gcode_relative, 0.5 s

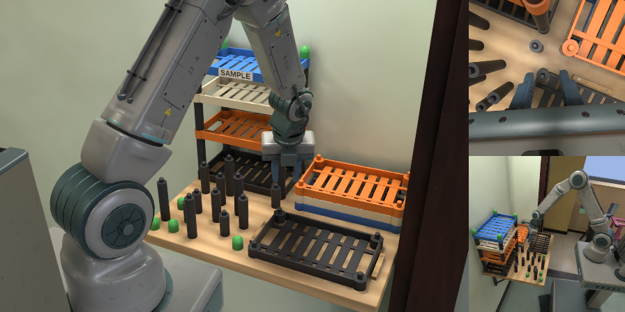R 530 -124 879, 27 11 -96, 36 -93 -1, 35. Base. Camera -439 -396 1473, 81 33 -47, 37 -93 -3

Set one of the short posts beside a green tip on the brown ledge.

G91 G1 X18.9 Y22.5 Z-26.9 A0.7 B-1.6 C2.4 S35.1
